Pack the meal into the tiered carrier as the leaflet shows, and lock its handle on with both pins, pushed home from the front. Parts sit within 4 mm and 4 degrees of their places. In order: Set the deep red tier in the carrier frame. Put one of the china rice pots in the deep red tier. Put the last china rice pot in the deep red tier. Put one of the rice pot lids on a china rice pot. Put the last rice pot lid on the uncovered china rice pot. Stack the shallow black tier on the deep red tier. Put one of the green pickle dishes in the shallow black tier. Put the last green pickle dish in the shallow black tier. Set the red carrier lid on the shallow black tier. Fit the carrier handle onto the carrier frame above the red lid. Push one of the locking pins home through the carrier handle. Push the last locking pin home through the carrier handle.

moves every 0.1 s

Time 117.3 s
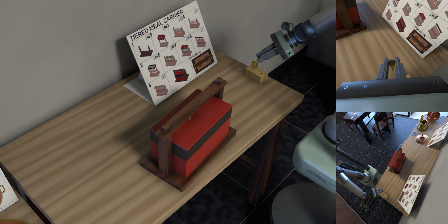C542 R592729585420559494472472592015e668635527

R478472464522482501500
R480475466523482501500
R481478469523483501500
R483480469523483502500
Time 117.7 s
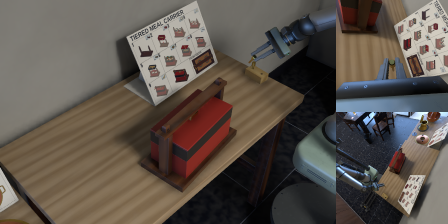C542 R583718569420560493451443566015e679635514

R484481469522482502500e520503487
R485483469522482501500
R485484468523482502500
R485485466523482502500
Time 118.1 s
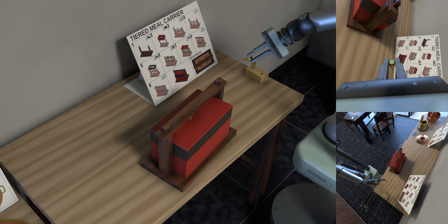C542 R577711555421560492440425528015e687636509

R485487465523483502500
R485489462523483502500
R485493457523483502500
R484498452522483502500
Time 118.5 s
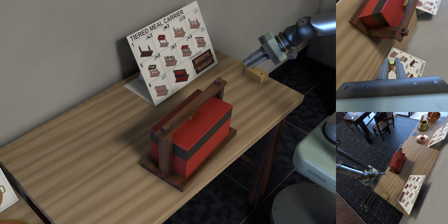C542 R570706538421561493441421483015e693638506

R482506448521483502500e502499508
R481514447520484502500
R483518453517487502500
R487516467512491501500
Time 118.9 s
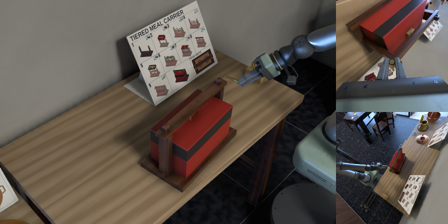C542 R562711516420560493452430448015e690636510

R492510482506495500500
R496504493502498500500
R500501498
R500500500500500500500
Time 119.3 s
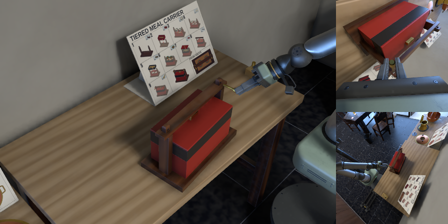C542 R560714511421560493454433442015e687636512

hold
hold
R499500502
R497499504
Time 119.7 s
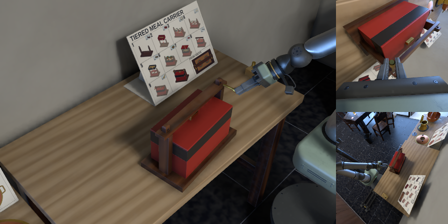C542 R560714511421560493454433441015e686636513

R493499506
R490500508
R489500509
R489499508
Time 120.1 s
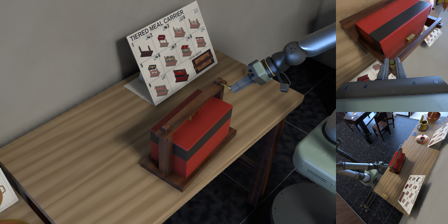C542 R556714514421560493454433442015e682635515

R489499508
R490500509
R492500507
R494499504
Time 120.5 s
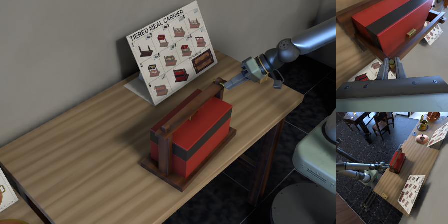C542 R552714518421560493454433441015e677634516

hold
R500500501
hold
hold
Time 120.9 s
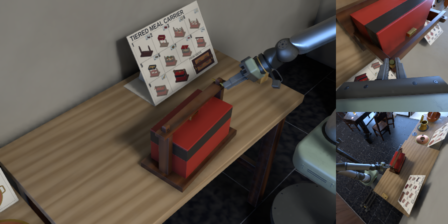C542 R551714518421560493454433441015e677634517

R500500500500500500510
hold
hold
hold
